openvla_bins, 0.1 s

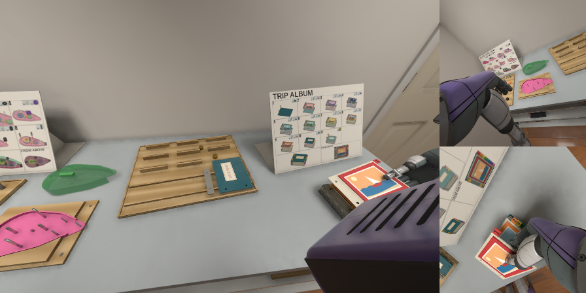R 477 90 434, -94 35 -1, 22 62 75, 0, tips 16 39 125, 22 55 125, 4 53 125, -12 52 122. L -423 137 -28, 0 78 63, 49 55 -68, 96, tips 15 12 123, 21 -106 124, 4 -106 125, -13 -107 122. Base. Head -29 39. Camera 451, 0 -78 -63

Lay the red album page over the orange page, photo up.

127 128 128 128 128 128 0 128 128 128 128 128 128 128 128 128 128 128 128 128 128 128 128 128 128 255 128 128 128 128 128 128 128 128 128 128 128 128 128 128 128 128 128
